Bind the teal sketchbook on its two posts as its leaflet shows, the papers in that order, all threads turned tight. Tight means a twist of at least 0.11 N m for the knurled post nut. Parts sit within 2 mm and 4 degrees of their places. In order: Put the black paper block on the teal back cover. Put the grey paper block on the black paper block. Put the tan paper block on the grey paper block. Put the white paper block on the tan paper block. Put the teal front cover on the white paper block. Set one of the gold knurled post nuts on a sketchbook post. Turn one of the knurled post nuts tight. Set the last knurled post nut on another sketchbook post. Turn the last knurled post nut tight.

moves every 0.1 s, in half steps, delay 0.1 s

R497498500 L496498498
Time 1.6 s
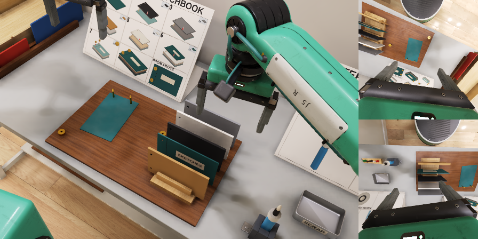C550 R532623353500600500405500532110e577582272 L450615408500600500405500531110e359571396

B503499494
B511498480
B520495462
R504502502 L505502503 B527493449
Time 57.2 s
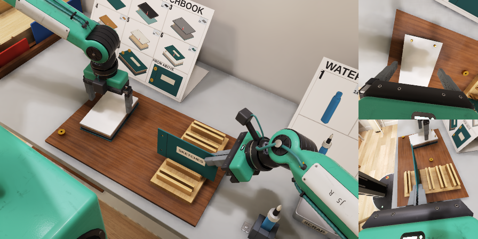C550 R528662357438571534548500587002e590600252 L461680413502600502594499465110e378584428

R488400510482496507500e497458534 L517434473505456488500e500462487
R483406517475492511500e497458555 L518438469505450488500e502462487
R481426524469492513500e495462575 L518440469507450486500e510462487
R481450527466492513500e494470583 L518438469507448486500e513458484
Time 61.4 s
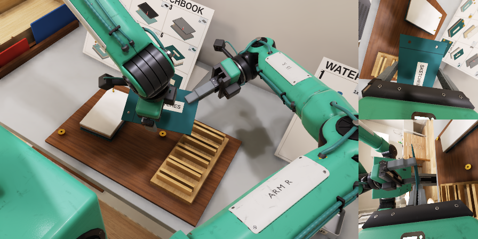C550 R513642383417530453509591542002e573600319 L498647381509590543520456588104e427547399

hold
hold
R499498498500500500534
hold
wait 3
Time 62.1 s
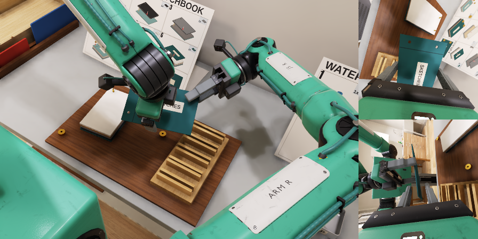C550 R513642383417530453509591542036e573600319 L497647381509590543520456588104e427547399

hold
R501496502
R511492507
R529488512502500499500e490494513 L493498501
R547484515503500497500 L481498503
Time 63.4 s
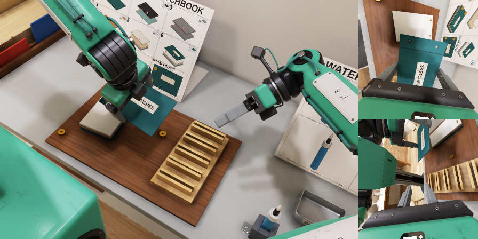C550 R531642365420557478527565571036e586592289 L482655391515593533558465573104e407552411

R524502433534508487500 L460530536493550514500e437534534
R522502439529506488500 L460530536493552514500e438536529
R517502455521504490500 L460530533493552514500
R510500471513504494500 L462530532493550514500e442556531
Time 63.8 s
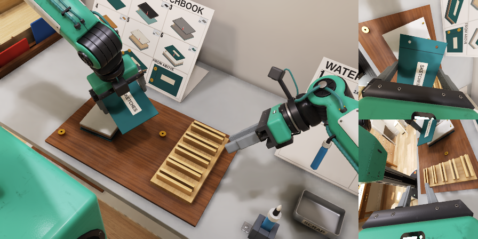C550 R536643351425566498536544582036e590592263 L474661399516596522585476548104e394559418

R504500483507502496500 L465532530493552514500e446564532
L465536527493552514500
L467536523493552514500e467550520
L470534517493550514500e473558520
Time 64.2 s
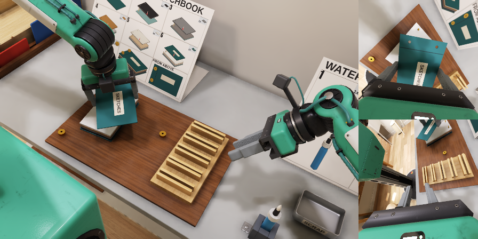C550 R538643349427568502538539584036e590594255 L466669405512599511598486513104e382570424

L475536513493550514500e483550517
L476538512493548514500
L481534508495544512500
L485526504495536510500
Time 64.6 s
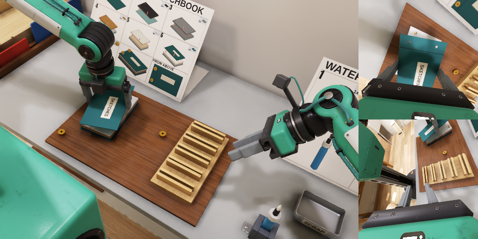C550 R538643349427568502538539584036e590594255 L461677408505600503597496478104e378580427

L490518501497526505500
L493512501498516504500
L494506500500508503500
hold
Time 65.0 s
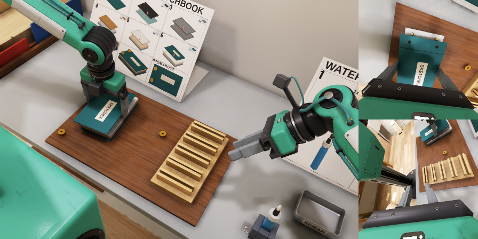C550 R538643349427568502538539584036e590594255 L459681409500600500592500461104e379583428

L499498498500502500500
hold
hold
L502502509
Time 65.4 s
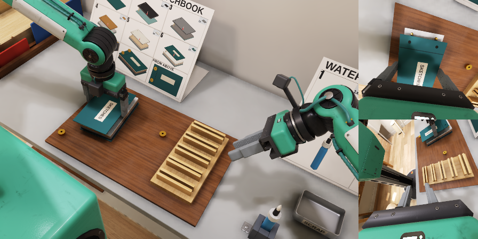C550 R538643349427568502538539584036e590594255 L459681409500600500592500460104e379583428

L506506516
L507508518502500499500
L507508515
L504508507
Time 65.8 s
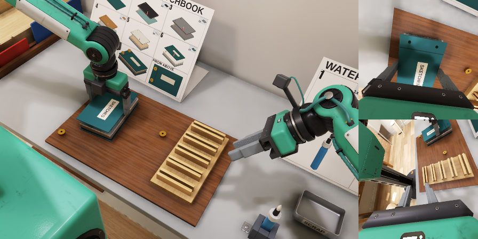C550 R538643349427568502538539584036e590594255 L461683412500600501592500460104e380585429

L500508503e503514503
L497508500e498522504
L499508498e497526505
L499504498
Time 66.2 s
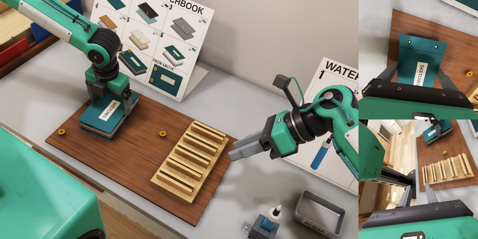C550 R538643349427568502538539584036e590594255 L461685413500600501592500460104e380587429

hold
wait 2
L497500500
L497502500
L497504500
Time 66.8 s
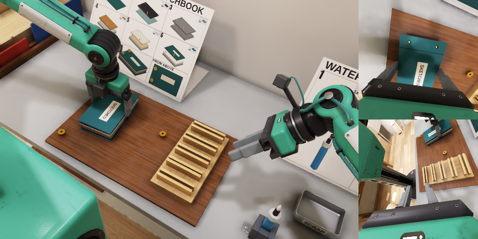C550 R538643349427568502538539584036e590594255 L461685413500600501592500460104e379589430

L499506498
L499508498
L499506498
hold
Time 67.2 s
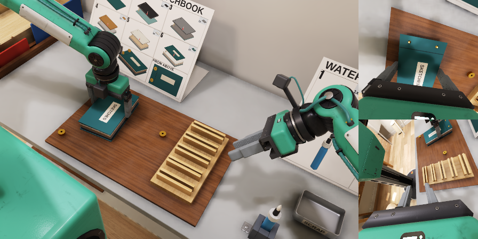C550 R538643349427568502538539584036e590594255 L461687413500600501592500460104e380590430

L499500498
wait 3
L497500497
hold
hold
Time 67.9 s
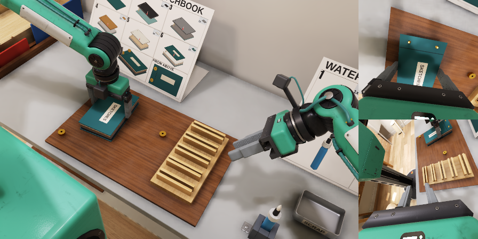C550 R538643349427568502538539584036e590594255 L461687413500600501592500460104e380590430

hold
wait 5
L500498500
hold
hold
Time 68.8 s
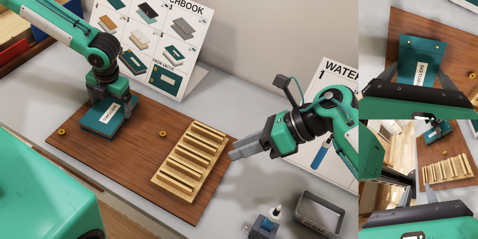C550 R538643349427568502538539584036e590594255 L461687413500600501592500460104e380590430

L498500501
hold
hold
L496498501
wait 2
L499500498
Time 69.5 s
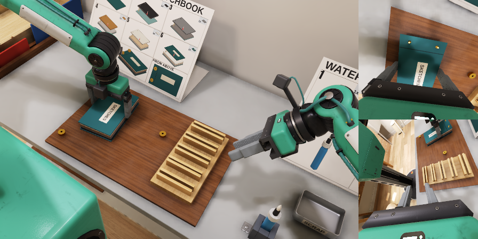C550 R538643349427568502538539584036e590594255 L461687413501600501592500460104e379590430

hold
hold
L499498498500500500510
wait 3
L499496498
L499492498
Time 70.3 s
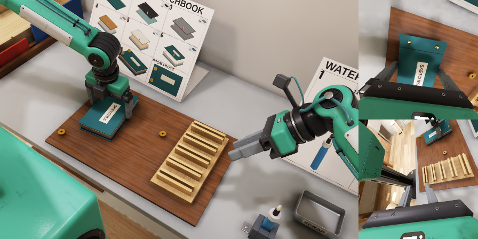C550 R538643349427568502538539584036e590594255 L461687413501600501592500460110e380590430

L499488498
L499486498
L499486498
L500484497
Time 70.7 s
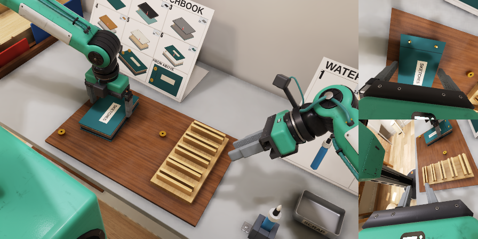C550 R538643349427568502538539584036e590594255 L461685413500600501592500460110e379590430

L505480496
L508478494498500501500
L510476494498488501460
L510474494500468500460e516486497
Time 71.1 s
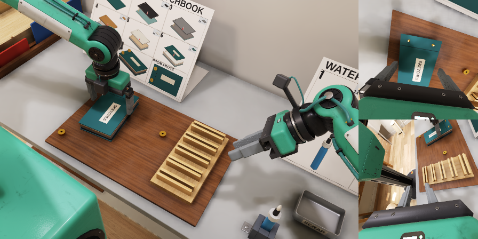C550 R538643349427568502538539584036e590594255 L462682412500600500592500460110e379588430

L515478490500446500460e517486499
L522488486500426500460e528488500
L530494486500414500472e538488499
L533498483500412500500e541492499
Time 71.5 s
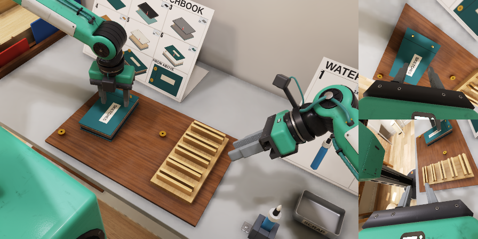C550 R538643349427568502538539584036e590594255 L466678410500600500600500496044e383585429

L533498483502412499500e543494498
L533500483502414499500e544494497
L533498483500414500500e541492496
L533498483499412498500e545494494
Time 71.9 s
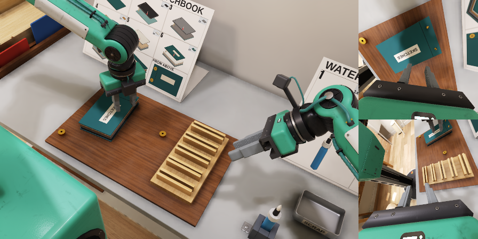C550 R538643349427568502538539584036e590594255 L474678407500600500582500557036e392583428

L534498484500412497500e542492494
L533500483500412500500e543492492
L531498484500412500500e546492490
L533498483502414499500e543492490
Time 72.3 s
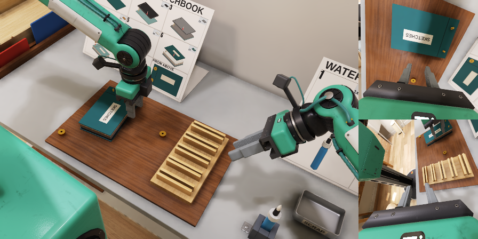C550 R538643349427568502538539584036e590594255 L481678404500600500530500595036e402581427

L533498483500414497500e541492489
L531498484499412498500e544494487
L531498484500412500500e541492486
L531500484500412500500e542492485
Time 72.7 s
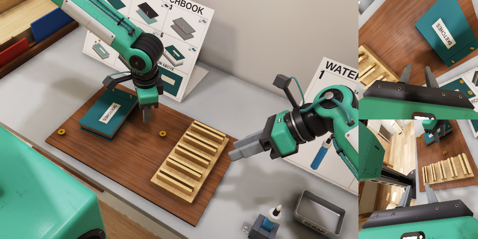C550 R538643349427568502538539584036e590594255 L489678400500600500467500594036e410578424

L528502484502412499500e541490484
L527506485500412497500e541494484
L524510488500414497500e537496485
L522512489499412498500e538496483
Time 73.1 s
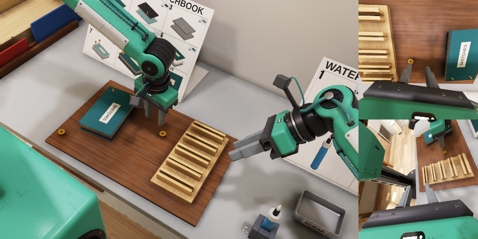C550 R538643349427568502538539584036e590594255 L495679397500600500417500555036e419576421

L519510489500412500500
L514510491500412500500
L508508494502412499500e517510496
L503508497500412497500e507514502
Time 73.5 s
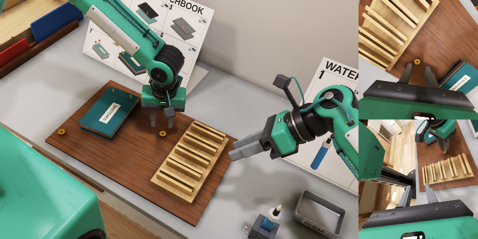C550 R538643349427568502538539584036e590594255 L500681395499600500400499493036e426574417

L499510498500422497500
L497510500500440500500
L499508498500462500500
L497504500500482500500
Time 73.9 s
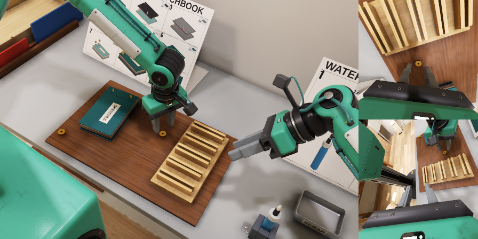C550 R538643349427568502538539584036e590594255 L501684395500600500419500441036e428575417

hold
L497498500
hold
L499502498
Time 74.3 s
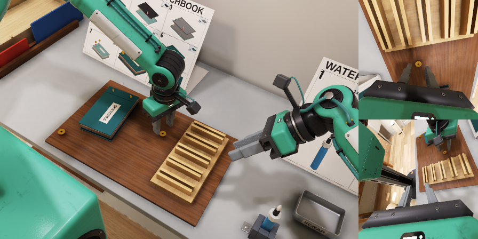C550 R538643349427568502538539584036e590594255 L501684395500600500424500435036e428575417

L499510498
L497520500
L497526500502500499500
L497526500
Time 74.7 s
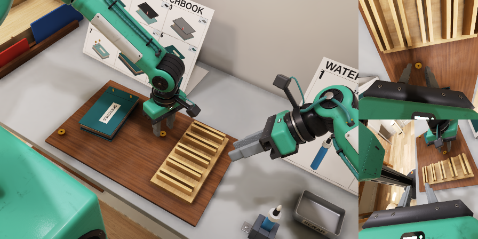C550 R538643349427568502538539584036e590594255 L501688395500600500424500435036e429576417

L497520500
L497512500
hold
hold
